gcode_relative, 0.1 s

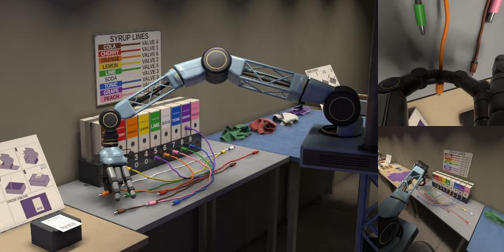R 853 359 49, -10 17 -98, -82 54 18, 0, tips 0 -12 158, 30 105 172, 0 7 160, -30 94 176. Base. Camera -78 2043 781, 34 -91 -24, -94 -35 0

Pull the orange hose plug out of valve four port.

G91 G1 X-0.8 Y2.7 Z-8.8 A0.2 B0.3 C0.6 S0.0
